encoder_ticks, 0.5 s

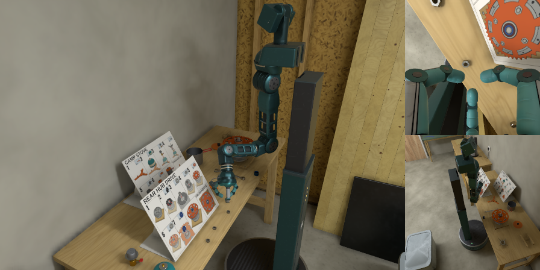R joints -57 -12 115 37 -84 114, 168 256 80, 2 3 -100, 56 -83 -2, 29, tips 0 -23 136, 20 11 137, -20 11 136. Torso joints 813. Base. Camera -340 1358 996, 45 -79 -42, -87 -49 -2
1400,1913,3351,2466,1092,3348,29,0,-23,136,20,11,137,-20,11,136,813,0,0,2048

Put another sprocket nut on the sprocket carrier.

1353,1923,3245,2467,1158,3313,29,0,-22,136,19,11,136,-19,11,136,813,0,0,2048
